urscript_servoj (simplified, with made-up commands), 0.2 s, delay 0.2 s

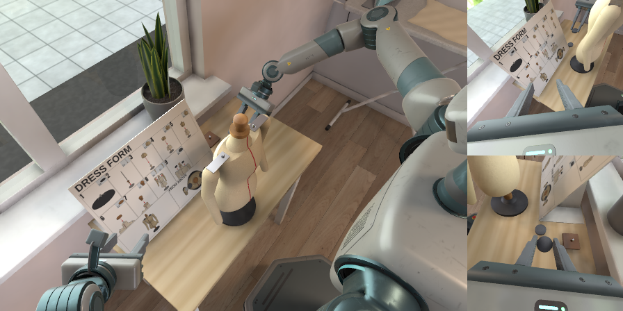R joints 90 52 -119 98 -52 35 -68, 602 -205 82, 7 64 -77, 100 -10 1, 41. L joints 90 85 -90 129 -82 48 -12, 513 320 267, 41 -53 -74, -79 -61 0, 60. Torso joints 684. Base. Camera 194 383 948, 34 -48 -81, -79 -62 4
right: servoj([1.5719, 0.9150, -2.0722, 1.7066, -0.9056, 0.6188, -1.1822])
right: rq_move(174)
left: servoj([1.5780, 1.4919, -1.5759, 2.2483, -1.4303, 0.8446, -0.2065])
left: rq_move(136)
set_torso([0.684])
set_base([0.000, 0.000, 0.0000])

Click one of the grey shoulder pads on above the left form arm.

right: servoj([1.8390, 0.9573, -2.1308, 1.9298, -0.9857, 0.6459, -0.8864])
right: rq_move(252)
left: servoj([1.5750, 1.4919, -1.5736, 2.2479, -1.4308, 0.8436, -0.2068])
set_torso([0.686])
set_base([0.000, 0.000, -0.0001])
